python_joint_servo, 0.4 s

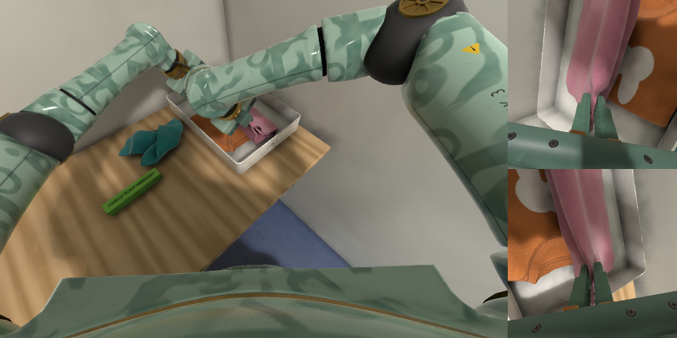R joints 108 -4 -113 83 103 -104 80, 551 5 99, 47 -32 -82, 55 -62 56, 7. L joints 79 26 -62 64 100 -77 -88, 690 131 96, 33 -45 -83, -56 62 -55, 8. Torso joints 266. Base. Camera 163 -2 484, 50 -2 -87, -3 -100 0
right.servo_j([1.892, -0.075, -1.979, 1.453, 1.805, -1.815, 1.391])
right.gripper.move(0.007)
left.servo_j([1.378, 0.447, -1.086, 1.110, 1.739, -1.346, -1.533])
left.gripper.move(0.008)
torso.move(0.266)
base.move(0.000, 0.000, 0.000)

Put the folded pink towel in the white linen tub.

right.servo_j([1.853, -0.136, -2.004, 1.432, 1.792, -1.812, 1.445])
right.gripper.move(0.004)
left.servo_j([1.315, 0.518, -1.082, 1.199, 1.718, -1.312, -1.548])
left.gripper.move(0.006)
base.move(0.000, 0.000, -0.001)
